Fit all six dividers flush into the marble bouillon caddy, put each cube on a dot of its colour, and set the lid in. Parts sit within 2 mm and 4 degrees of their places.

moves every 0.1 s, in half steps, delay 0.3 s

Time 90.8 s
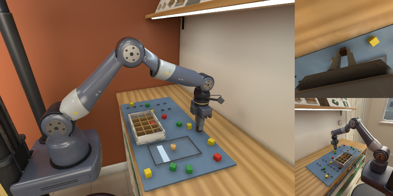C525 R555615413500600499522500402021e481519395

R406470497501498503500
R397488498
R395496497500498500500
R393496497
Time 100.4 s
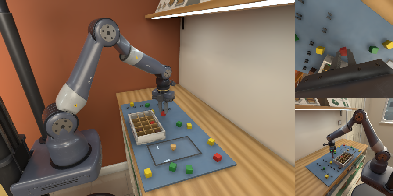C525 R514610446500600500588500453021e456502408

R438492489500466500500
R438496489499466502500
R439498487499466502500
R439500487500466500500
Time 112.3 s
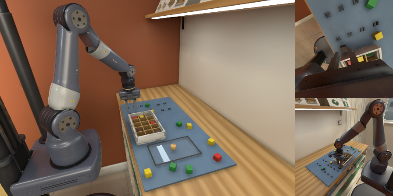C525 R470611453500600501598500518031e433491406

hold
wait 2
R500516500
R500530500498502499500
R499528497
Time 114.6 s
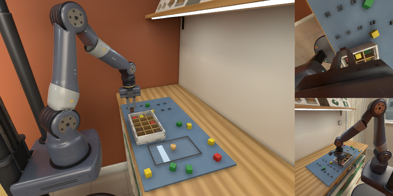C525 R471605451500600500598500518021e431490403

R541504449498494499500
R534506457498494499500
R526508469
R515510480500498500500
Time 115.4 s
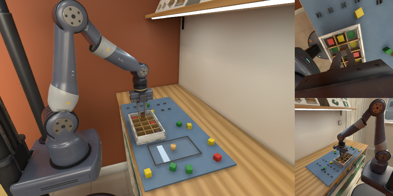C525 R487605433500600500597500526021e435489396

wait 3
R499522497
R499542497
R498538499
R498522499
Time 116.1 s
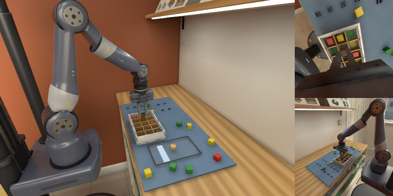C525 R487605433500600500597500526021e436489396

hold
hold
hold
hold
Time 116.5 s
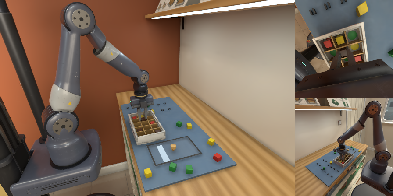C525 R487613433500600500597500526021e440491399

R501500498500500500510
hold
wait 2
R500488500
R499468502
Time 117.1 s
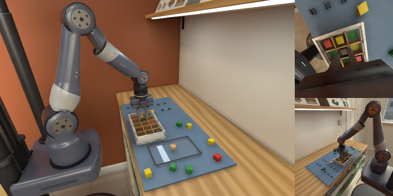C525 R487613433500600500597500526031e440491399

R501464522500508500500
R505480553500522500500
R509496577500530500500
R509500584500534500500
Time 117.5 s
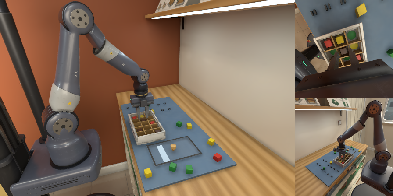C525 R487609433500600500597500526031e438491398

R508500581500534500500
R508498581503534499500
R509498584503534499500
R509500584502534501500
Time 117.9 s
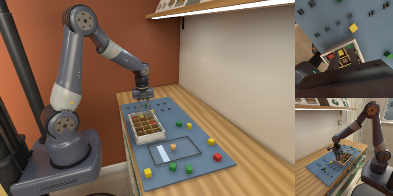C525 R488607448500600500600500506031e440493405

R508502579500532500500
R508504575500530500500
R507506566502528501500
R506512555503522499500
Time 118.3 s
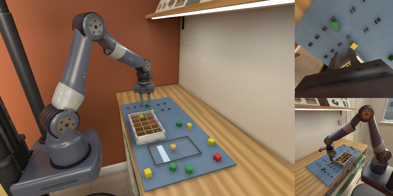C525 R490607466500600500598500480031e444498415

R504514537503516499500
R502514520500510500500
R502512507
R499506502
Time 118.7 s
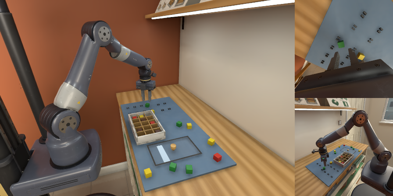C525 R492609481500600500592500461031e447505425

hold
hold
hold
hold
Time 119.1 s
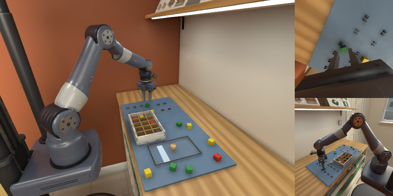C525 R492612485500600499590500456031e449508428

hold
hold
R499496497
hold
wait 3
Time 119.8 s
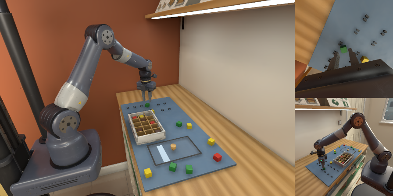C525 R492611484500600500590500457031e448507427

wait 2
R499516497502504501500
R499530497502506501500
R501526498
R499514497
R499506497
hold
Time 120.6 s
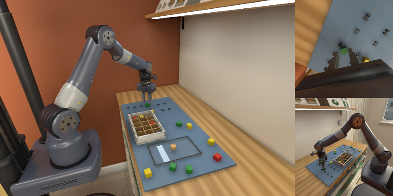C525 R492615484500600500589500454031e449509428

hold
R499498497500500500489
hold
hold
hold
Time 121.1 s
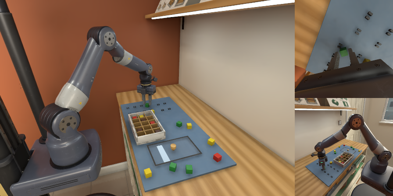C525 R492617484500600500589500454031e450509429

R499494497
R500474494501502498500
R500452487501508498500
R500442470500518500500
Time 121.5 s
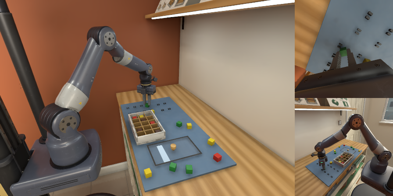C525 R492617484500600500589500454021e450509429

R500444451499528502500
R501458443500532500500
R501476441500534500500
R501488441500534500500
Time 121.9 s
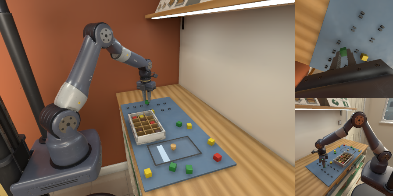C525 R492609481500600500586500448021e447505424

R502494439500534500500
R501496441500534500500
R502498439500534500500
R501500441500534500500
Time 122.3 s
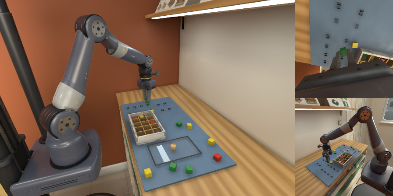C525 R493603469500600500570500428021e444499415

R501502441500534500500
R501504443500532500500
R501504449500528500500
R500506464498522499500
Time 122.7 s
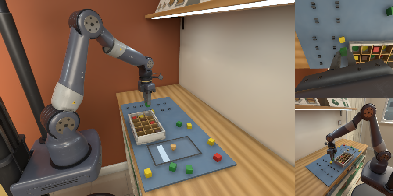C525 R493603456500600501549500413021e442495408

R500508477498514499500
R501506490
hold
R499500497
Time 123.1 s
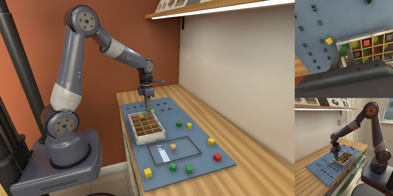C525 R494604446500600500529500404021e441493404

hold
hold
hold
hold
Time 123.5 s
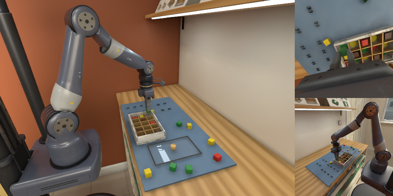C525 R494605445501600500527500404021e442493403

hold
R499522497
R499542497
R500538500
R500520500
R499506497502500501500
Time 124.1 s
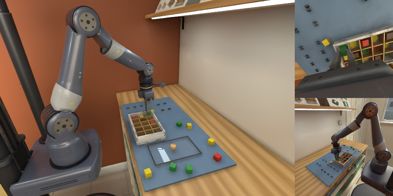C525 R493608445500600500527500404021e443494404

hold
hold
hold
R500500500500500500503
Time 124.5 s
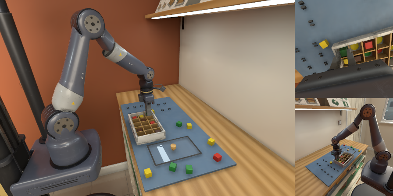C525 R494612445500600500527500404021e445495406

hold
R500488500
R502468501500498500500
R508464520500492500500
R519480549500480500500
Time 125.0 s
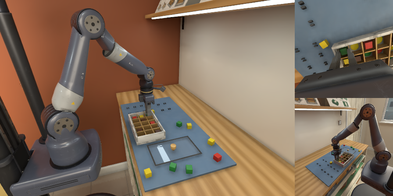C525 R494612445500600500527500404024e445495406

R523496567500474500500
R520500564500478500500
R514502545500484500500
R509506524
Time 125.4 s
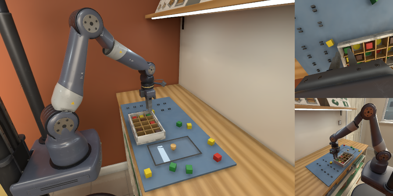C525 R496607450500600500534500406024e445496407

R503506510500496500500
hold
hold
hold
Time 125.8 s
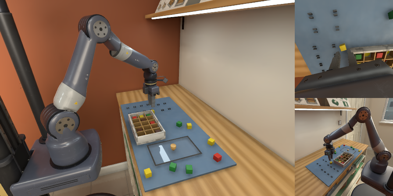C525 R499608461500600500545500411024e449500414

R499500497502500501507
hold
hold
hold
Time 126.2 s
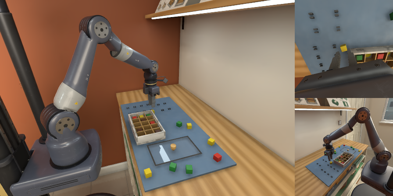C525 R499608461500600500546500411024e449500414

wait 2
R499518497
R499536497
R500536500
R498526499501498498500
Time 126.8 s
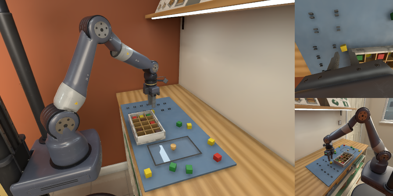C525 R499609461500600500546500411031e449500414

R499516497
R499508497
hold
R499500497
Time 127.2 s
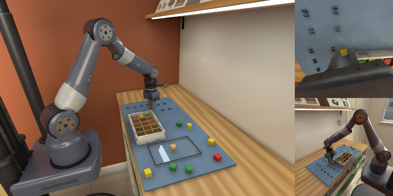C525 R499616461500600500547500412031e452503417

hold
hold
R501498498500500500489
hold
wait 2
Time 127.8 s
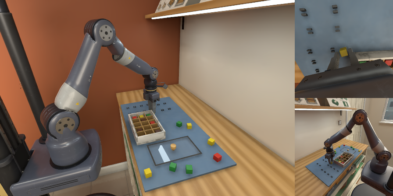C525 R499617461500600500547500412031e452503417

R499496497
R499476497
R499452497500502500497
R498434493500502500496
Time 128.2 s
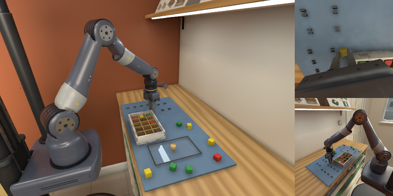C525 R499617461500600500547500412022e452503417

R496432480500504500508
R494454449500512500500
R491482423500518500500
R489498416500518500500
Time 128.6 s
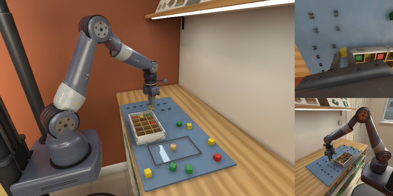C525 R499606460500600500546500411021e449500414

R490502425500518500500
R491504440500514500500
R494504451498512499500
R495508466498508499500
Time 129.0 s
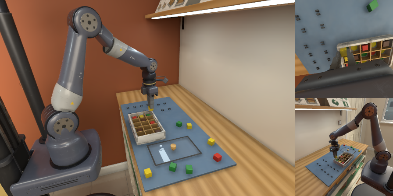C525 R497603445500600501535500406021e443494404

R497510478500504500500
hold
hold
hold
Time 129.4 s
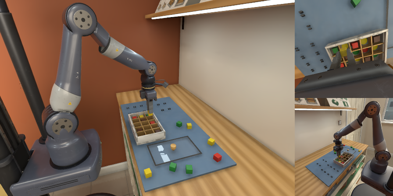C525 R496604436501600500527500404021e441492399

hold
hold
R500500500
hold
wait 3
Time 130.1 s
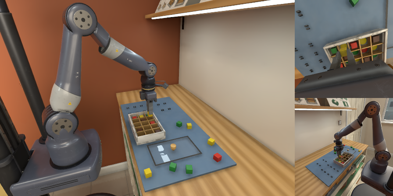C525 R496605435500600500527500404021e442492399

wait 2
R499516497
R501532498
R500534500
R498524499
R499516497
